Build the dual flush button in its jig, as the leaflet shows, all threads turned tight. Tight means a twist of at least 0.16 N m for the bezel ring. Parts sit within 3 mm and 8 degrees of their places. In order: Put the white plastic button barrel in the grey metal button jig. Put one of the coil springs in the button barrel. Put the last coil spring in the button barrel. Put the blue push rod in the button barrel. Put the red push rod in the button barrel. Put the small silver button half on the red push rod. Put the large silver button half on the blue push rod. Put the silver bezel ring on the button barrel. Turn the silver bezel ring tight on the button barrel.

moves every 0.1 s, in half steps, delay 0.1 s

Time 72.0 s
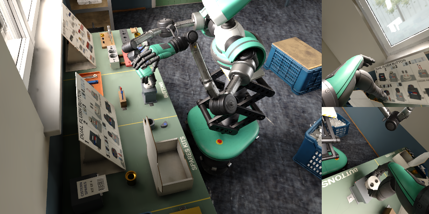C544 R486733537506600505569499428040t515518625i524572626m506574625r490543556l478542551e510695618 L484666481443579478565560547096t515512623i521394624m504394625r487393622l472396602e569707467

R502508499
R501508502
hold
hold
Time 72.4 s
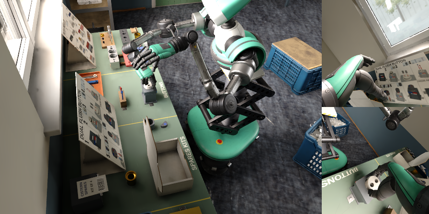C544 R487735536506600504569499428040t515518625i524571625m506574625r490543556l478542551e510696618 L484666481443579478565560547096t515512623i521394624m504394625r487393622l472396602e569707467

R500502500
hold
Rt502522495i499490498m499487495
Rt501508499i500496500m500495499
Rt500499500i500501500m500501500
Rt500499500i500501500
Rt500499500i500502500m500503500
Rt500498500i500502500m500503500
Rt500495500i500506500m500506500r500500501l500500501
Rt500491499i499512499m500509500r500499502l500498504
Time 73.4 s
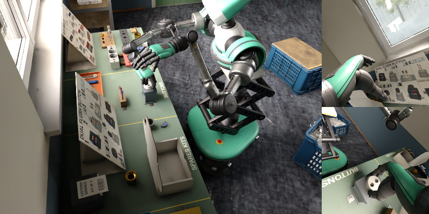C544 R486735537506600504569499428045t515515625i524574626m506577625r490543556l478542551e510696618 L484666481443579478565560547096t515512623i521394624m504394625r487393622l472396602e569707467

Ri499509499m500506500r500498506l500499503
Rt500497500i500505500r500499504l500499504
Rt500501500
Rr500500502l501498504
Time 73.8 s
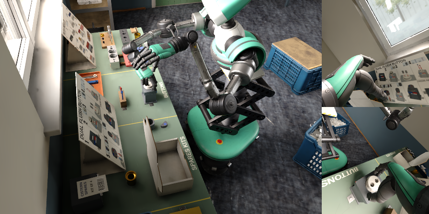C544 R486735536506600505569499428062t515507624i523585625m506584625r490541561l478541554e510697618 L484666481443579478565560547096t515512623i521394624m504394625r487393622l472396602e569707467

R500496500t500501500
R500482500r500500502l501499503
R501466502498502501500r500500502
R496454514496508505500r500500502
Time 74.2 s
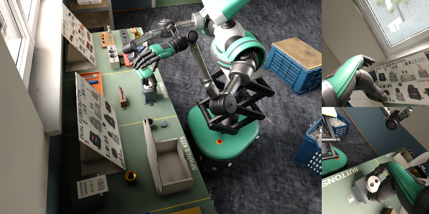C544 R486733536506600504569499428060t515509624i524585626m506584625r490541563l479539559e510695618 L484666481443579478565560547096t515512623i521394624m504394625r487393622l472396602e569707467

R486452533493516508500
R474464565487532519500r500499501e485496621
R465480593480546525500r500499501e497506669
R461490614475556530500
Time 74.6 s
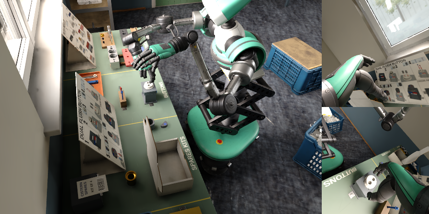C544 R483725545496600498557500418060t515509624i524585626m506584625r490541565l479539559e508694640 L484666481443579478565560547096t515512623i521394624m504394625r487393622l472396602e569707467

R459490619474558531500
R460488621474560531500
R457488623474562528500
R454490627475562525500e587496635
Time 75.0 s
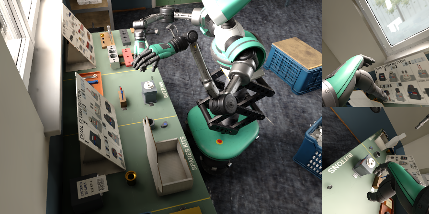C544 R474723565475596487524493403060t515509624i524585626m506584625r490540566l479539559e515697667 L484666481443579478565560547096t515512623i521394624m504394625r487393622l472396602e569707467

R452490628474562524500e593488617
R452490628474562519500
R451490629472562516500
R451488629473562513500
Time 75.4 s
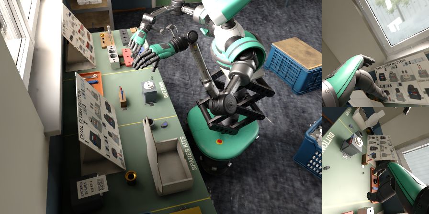C544 R464721591453587485483475405060t515509624i524585626m506584625r490540566l479539559e533696691 L484666481443579478565560547096t515512623i521394624m504394625r487393622l472396602e569708467

R451490626475560512500
R459490606478550510500
R467492580482540508500
R480496546489524504500
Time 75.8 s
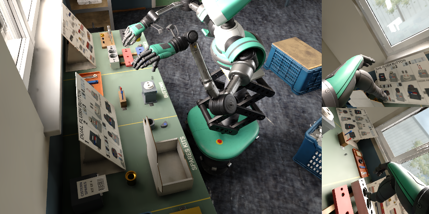C544 R453718617441580492449455427060t515509624i524585626m506584625r490540566l479539559e551693702 L484666481443579478565560547096t515512623i521394624m504394625r487393622l472396602e569707467

R492498518
hold
hold
hold
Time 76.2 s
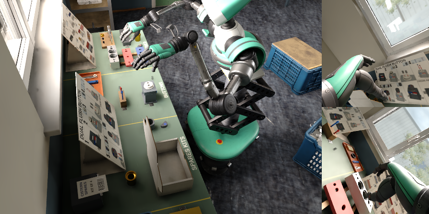C544 R451718621439579493444452433060t515509624i524585626m506584625r490540566l479539559e552692703 L484666481443579478565560547096t515512623i521394624m504394625r487393622l472396602e569707467

R500500500 Li499500500m500504500
Li498500500m500524497r500516501l500505502
Li496500500m501550480r500544493l502529507
Li495500500m502555456r502562465l506558491
Lm502534457r503548448l507558463
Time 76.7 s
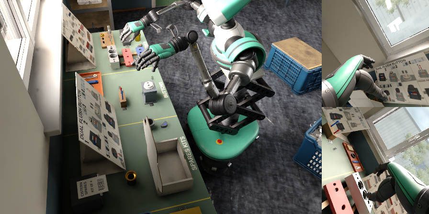C544 R451718621439579493444452433060t515509624i524585626m506584625r490540566l479539559e552693703 L484666481443579478565560547083t515512623i518395624m505434614r487426619l473415608e569707467

Lm501512474r502519457l505532455
Lm500503492r501503481l501507467
Lm500501495l500500489
L498500501t500499500i500502500r500501496l500500495
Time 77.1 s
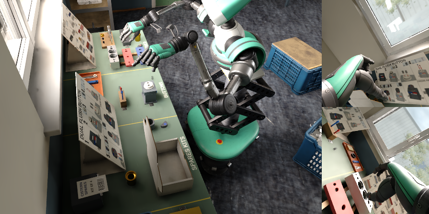C544 R451718621439579493444452433060t515509624i524585626m506584625r490540566l479539559e552693703 L484666481443579478565560547071t515512623i515396624m506457578r490460570l478461563e569707467

L484518516510498497500t500493501i500507501r500500496
L462542535519496494500t500488501i500512500
L441564554529496491500t500485501i500508499
L431574564534494488500t500487500
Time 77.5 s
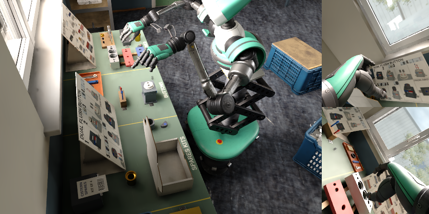C544 R451718621439579494444452433060t515509624i524585626m506584625r490540566l479539559e552693703 L479671486446582484566554553056t515503624i515408627m506456575r490460567l478461560e563710472

L430580571536492487500t500487500i500506499
L435580576534490488500t500487500i500511500
L440580582533490489500t500487500i500513500
L444580584530488488500t500490500i500513500e461518561
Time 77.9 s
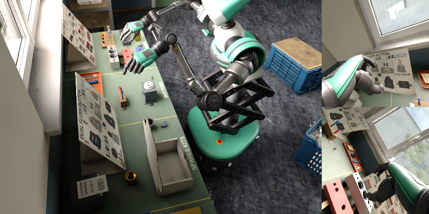C544 R451718621439579494444452433060t515509624i524585626m506584625r490540566l479539559e552693703 L467686499453588501567535566038t515489624i515416625m506456575r490460567l478461560e555713481

L450582587526486485500t500501500i500502500e465514563
L454582590523484487500t501492499i501510499m500500498r500500498l501500499e465514568
L461582593519482489500t500499500i500503500m500500499r500500499l501500500e467518571
L467582597516478488500t499497500i499504500e472504560
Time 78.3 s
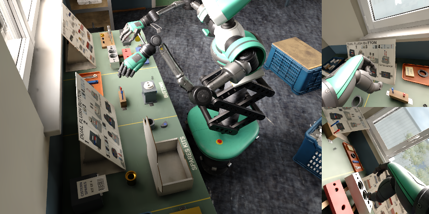C544 R451718621439579494444452433060t515509624i524585626m506584625r490540566l479539559e552692703 L457703517461591514562515577025t515481624i516426625m506456574r490460566l479461559e547717494

L474582597515476489500t500495499i500505499e473482542
L480582596511474491500t501482496i502517496m500500498r500499498l500499498e475468533
L487588592508472493500t500501500i500499500m500500501r500500501l500500501e476476543
L491590590504470495500t500505501r500500501l500500501e478496567
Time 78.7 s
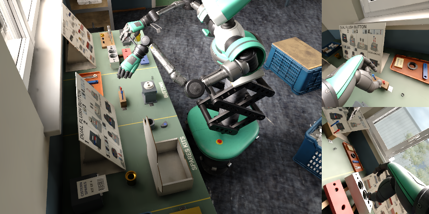C544 R451718621439579494444452433060t515509624i524585626m506584625r490540566l479539559e552692703 L451720537465592517549502587011t516472623i516436624m506456573r490460565l479461559e542715504

L494592579501472497500t499509502e486514577
L495588565499478498500i499497501e493514568
L495576540500486500500e496506541
L492562518e499504519
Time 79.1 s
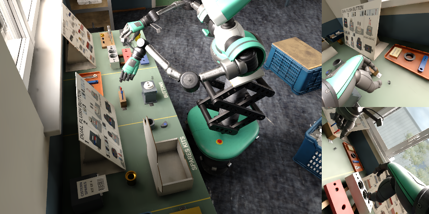C544 R451718621439579493444452433060t515509624i524585626m506584625r490540566l479539559e552692703 L450739553464593512532500595019t515477624i515430625m506456574r490460566l479461560e538715518

L495540503
L497516499
hold
hold
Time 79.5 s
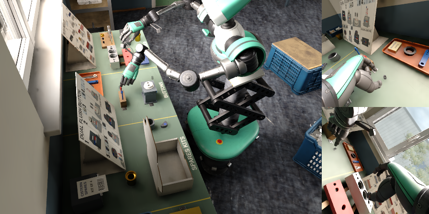C544 R451718621439579493444452433060t515509624i524585626m506584625r490540566l479539559e552692703 L449748556464593511529500596019t515477624i515429626m506456574r490460566l479461560e538716520

hold
hold
L489508504499500498500t500498500i500502500e494488510
L478518510e490478519
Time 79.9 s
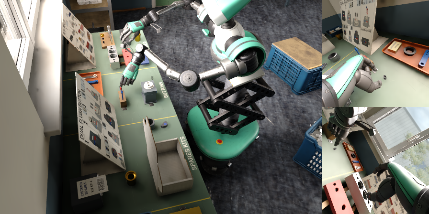C544 R451718621439579493444452433060t515509624i524585626m506584625r490540566l479539559e552692703 L448748556464593511529500596019t515477624i515429626m506456574r490460566l479461560e538716520

L478524510t501490498i501510498m500500499r500500499l500500499e491480521
L484524504t500498500i500503500m500500501r499500500l500500499e495488516
L489522504t500496499i500505499m500500499r500500499e498492513
L492520502t501486496i502514495m500500498r500500498l500500498e496494509
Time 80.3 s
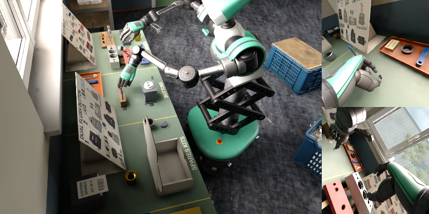C544 R451718621439579493444452433060t515509624i524585626m506584625r490540566l479539559e552692703 L444753557465593511529500596011t516471624i516435625m506457574r490460566l479461559e537713524

L494512501t500501500i500501500m500499500r501500500l500500501
Lt501493498i501507498m500500499r500500499l500500499
Lt499508503i498491503m500500502r500500501l501500501
Lt499505502
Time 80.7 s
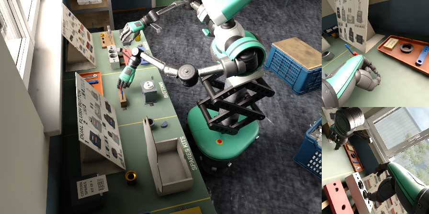C544 R451718621439579493444452433060t515509624i524585626m506584625r490540566l479539559e552692703 L443755557465593511530500596001t516466622i517442623m506456573r490460565l478461558e537712526

Lt499505502i499494502m500500501
Lt500496500i500503500r500500501l500500501
Lt500494500
Lt500494500i500505500
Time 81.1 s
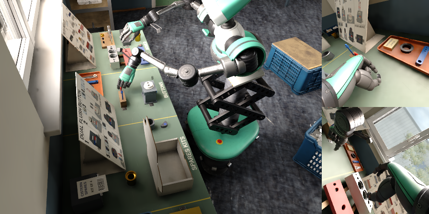C544 R451718621439579493444452433060t515509624i524585626m506584625r490540566l479539559e552692703 L443755557465593511530500596006t515469624i515438625m506456574r490460566l479461559e537712526

Lt500496500i501504500
Lt500496500i501504500
Lt500496500i501504500
Lt500500499i499500500
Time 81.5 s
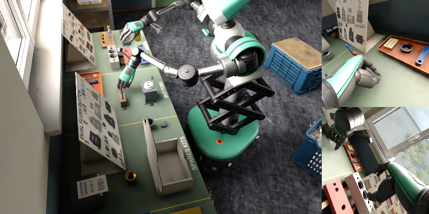C544 R451718621439579493444452433060t515509624i524585626m506584625r490540566l479539559e552692703 L443755557465593511530500596000t515463625i516442626m506456574r490460566l479461560e537712525

Lt500496498i500504498m500500499r500500499l500500499
Lt501494498i501506498m500500497r500500497l500500497
Lt500496499i501504499
Lm500500497r500500497l501500497
